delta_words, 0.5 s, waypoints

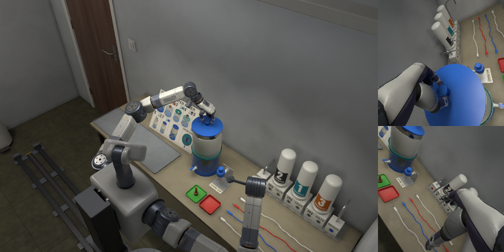R 264 1115 781, 0 100 0, 37 0 93, 96, tips 15 -12 123, 21 106 124, 4 106 125, -13 107 122, -28 104 102. L 94 1141 1294, 0 100 0, -97 0 26, 14, tips 15 -26 124, 15 -66 125, 6 -45 62, -10 -42 56, -22 -41 51. Base. Camera 1519, -1 67 74, 100 1 0

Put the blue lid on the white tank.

R near 1t500500500 L down 17 near 2 tipaway 0 close 14t501485496i502514495m500500500r499500500l501501500 B500500500
